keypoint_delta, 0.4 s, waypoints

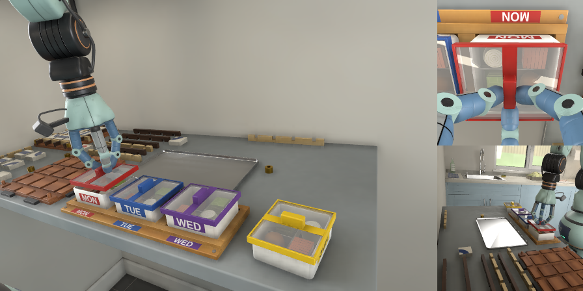R -260 206 525, 4 100 5, -53 -2 85, 10, tips 0 -14 145, 11 6 146, -11 6 145. Base. Camera 1146, -4 34 94, 99 11 0

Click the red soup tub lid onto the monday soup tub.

R497502500493499507503499490t500506498i493494496m505497498
